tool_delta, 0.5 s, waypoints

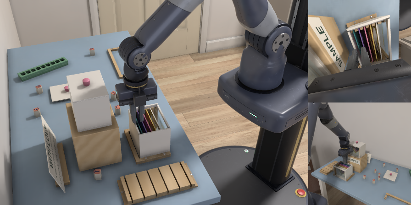R -56 743 858, 0 100 0, 95 0 30, 11. Camera 862, 0 62 78, 100 1 0

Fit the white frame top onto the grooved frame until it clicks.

R513506485500500500529
